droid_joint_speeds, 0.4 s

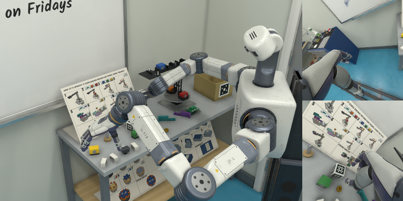R joints 80 50 -89 110 37 -94 99, 588 -275 148, 11 -9 -99, 77 -62 15, 27, tips 15 18 124, 15 76 125, 7 43 74, -10 40 66, -21 39 59. L joints 81 55 -53 99 66 -91 36, 599 309 332, 0 0 -100, -100 0 0, 96, tips 15 12 123, 21 -106 124, 4 -106 125, -13 -107 122, -28 -104 102. Torso joints 626. Base. Camera 287 1218 1039, 14 -86 -48, -99 -16 1

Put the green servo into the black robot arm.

[-0.24, -0.33, -0.19, -0.24, -0.31, 0.08, 0.30, 0.72, 0.000, 0.000, 0.000, 0.000, 0.000, 0.000, 0.000, 0.000, 0.000, 0.000, 0.000, 0.000, 0.000, 0.000, 0.000, 0.00, 0.00, 0.00, 0.00, 0.00, 0.00, 0.00, 0.00, 0.000, 0.000, 0.000, 0.000, 0.000, 0.000, 0.000, 0.000, 0.000, 0.000, 0.000, 0.000, 0.000, 0.000, 0.000, -0.001, 0.000, 0.000, 0.000]
